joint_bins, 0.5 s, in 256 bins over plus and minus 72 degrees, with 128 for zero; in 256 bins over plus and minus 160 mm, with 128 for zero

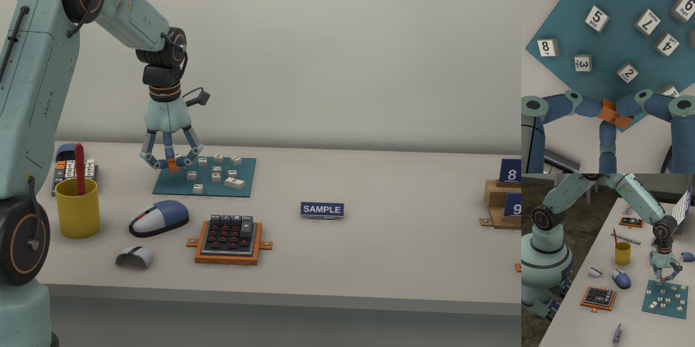R joints 13 25 91 3 48 147, 520 -125 838, 7 -2 -100, -95 -31 -6, 19, tips 0 -17 132, 16 9 133, -16 9 133. Torso joints 145. Base. Camera -994 -470 1592, 89 10 -45, 11 -99 0

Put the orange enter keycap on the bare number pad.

142 97 174 144 83 20 28 128 128 128 128 128 128 128 128 128 128 128 128 128
